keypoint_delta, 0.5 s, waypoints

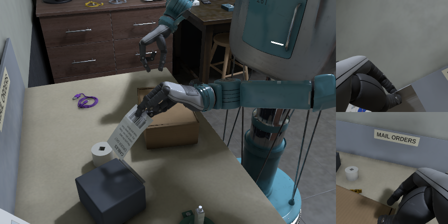R -42 426 870, 10 84 -53, -98 -1 -20, 12, tips 15 28 125, 15 66 126, 6 43 74. L -56 391 558, -82 51 -26, 39 83 41, 0, tips 16 -44 123, 16 -55 124, 6 -45 63. Base. Camera 577, 0 57 82, 100 -1 0

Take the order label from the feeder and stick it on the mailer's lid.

R500500500504500501495500499t500500500i500500500m500500500 L542504596492500541489500545t501492498i502508497m500500500 B500500500
